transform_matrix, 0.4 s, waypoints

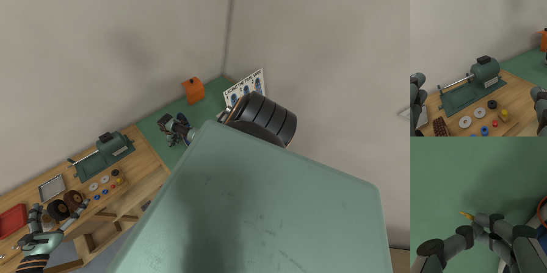R 481 -374 843, 0 0 -100, -2 -100 0, 0, tips 0 -3 143, 12 3 145, -12 2 145. L 588 134 1075, 62 -76 -19, -78 -58 -20, 126, tips 0 75 145, 12 -74 147, -12 -74 147. Base. Head -62 57. Camera 85 -62 1649, 25 -48 -84, -89 -46 0
right matrix: 1.000 -0.019 -0.002 0.481 -0.019 -1.000 -0.001 -0.374 -0.002 0.001 -1.000 0.843; gripper: 0.000; thumb: 0.000 -0.003 0.143; index: 0.012 0.003 0.145; middle: -0.012 0.002 0.145
left matrix: -0.044 -0.785 0.618 0.588 -0.277 -0.585 -0.762 0.134 0.960 -0.204 -0.192 1.075; gripper: 0.126; thumb: 0.000 0.075 0.145; index: 0.012 -0.074 0.147; middle: -0.012 -0.074 0.147
base: 0.000 0.000 0.000
head: -1.089 0.998

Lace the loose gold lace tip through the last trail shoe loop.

right matrix: 1.000 0.003 0.019 0.488 0.003 -1.000 0.011 -0.379 0.019 -0.011 -1.000 0.851; thumb: 0.000 0.013 0.134; index: 0.012 -0.011 0.138; middle: -0.012 -0.011 0.138
left matrix: -0.044 -0.785 0.618 0.589 -0.277 -0.585 -0.762 0.134 0.960 -0.205 -0.192 1.075
head: -1.087 0.999
